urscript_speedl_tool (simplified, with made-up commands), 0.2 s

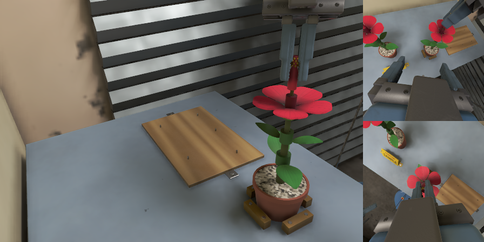R 144 152 376, -10 94 -33, -95 0 31, 11. L 295 153 306, -69 72 5, 8 0 100, 94. Base. Camera 411, -4 50 86, 100 7 0

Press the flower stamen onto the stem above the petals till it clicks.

right: speedl(in_tool([-0.013, -0.003, 0.027, 0.00, 0.00, 0.00]), a=5)
right: rq_move(238)
left: speedl(in_tool([0.000, 0.000, 0.000, 0.00, 0.00, 0.00]), a=5)
left: rq_move(0)
set_base([0.000, 0.000, 0.00])
